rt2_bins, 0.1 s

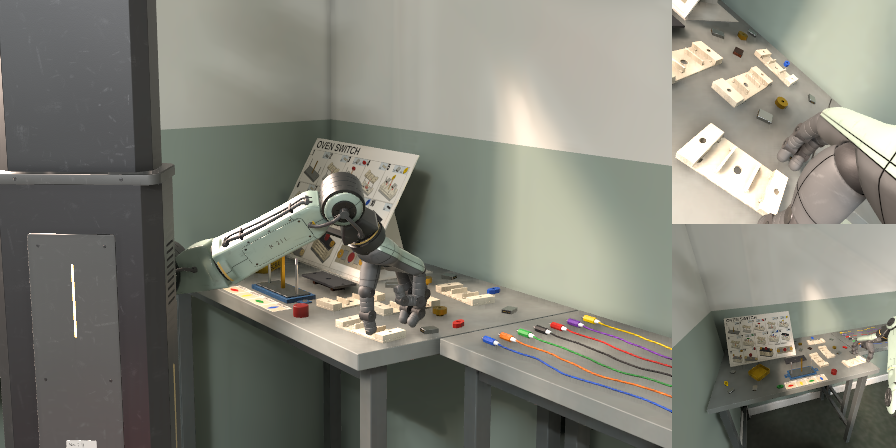R 147 -451 34, 0 0 -100, 68 -73 0, 66, tips 19 13 149, 30 99 150, 8 99 149, -13 48 79. Base. Camera -1642 -491 545, 98 7 -19, 7 -100 0

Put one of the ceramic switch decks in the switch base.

0 128 128 125 128 128 128 109 128 128 128 128 128 128 128 128 128 128 128 128 128 128 128
